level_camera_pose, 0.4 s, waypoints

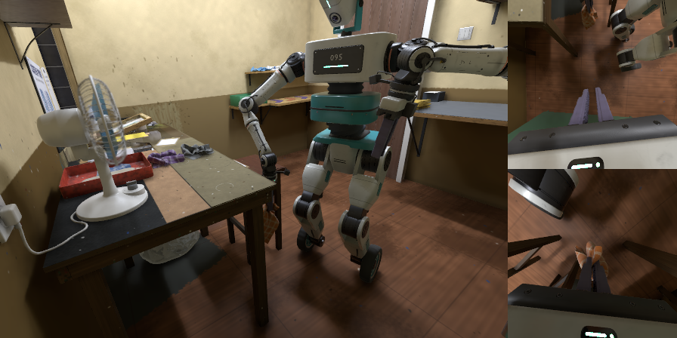R 48 652 1065, 0 100 0, -29 0 -96, 5. L 360 251 690, -15 98 13, 72 2 69, 16. Base. Camera 1134, -2 38 93, 100 6 0
R512663516500600500471500404005 L590563422485598513572502569016 B500500500

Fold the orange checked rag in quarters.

R514663509500600500478500403004 L590563422485598513572502570016 B500500461
